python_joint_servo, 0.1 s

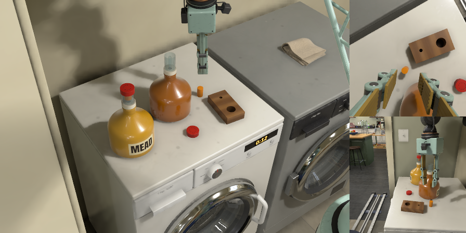R joints 1 33 109 -11 35 -46, 760 -45 166, 4 -11 -99, -81 58 -10, 48. Torso joints 154. Camera -151 669 1020, 60 -40 -69, -55 -83 0
arm.servo_j([0.011, 0.583, 1.910, -0.190, 0.611, -0.804])
arm.gripper.move(0.048)
torso.move(0.154)

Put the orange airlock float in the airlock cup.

arm.servo_j([0.085, 0.642, 1.909, 0.043, 0.535, -0.951])
